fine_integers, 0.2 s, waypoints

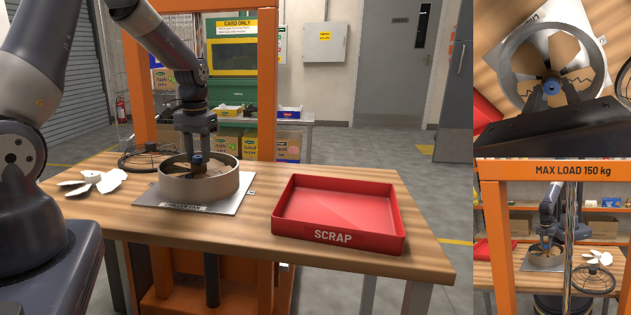R 390 -317 95, 0 -1 -100, 67 74 -1, 41. Base. Camera -437 -262 373, 93 -18 -33, -20 -98 -2
38973,-31655,9460,11219,29272,-126,4090,0,0,0

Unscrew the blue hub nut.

38927,-31639,9513,17596,25871,-158,4090,-2,-6,-3
